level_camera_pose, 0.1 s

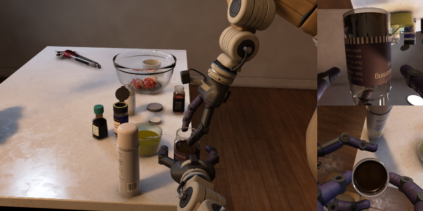R 77 411 713, -41 91 -6, -13 0 99, 46, tips 0 -31 145, 0 31 146. L 74 453 706, -3 14 99, -100 0 -3, 89, tips 0 53 146, 0 -53 147. Camera 581, 1 43 90, 100 -1 0
R519603428459591494487500599046t500500500i500500500 L518613426497514599400500497089t500500500i500500500

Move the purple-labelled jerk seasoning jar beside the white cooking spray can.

R519602428459591494486500599031t500535485i500452476
